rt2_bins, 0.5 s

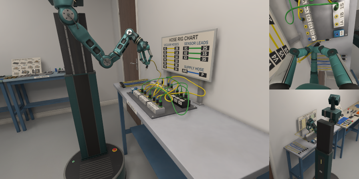R 119 487 1106, 8 22 -97, -68 -70 -21, 2, tips 0 -10 152, 6 3 150, -9 5 152. Base. Camera 1078 65 1230, -91 30 -30, 33 94 -6

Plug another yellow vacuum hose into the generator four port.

0 174 138 130 181 151 104 255 128 128 128 128 128 128 128 128 128 128 128 128
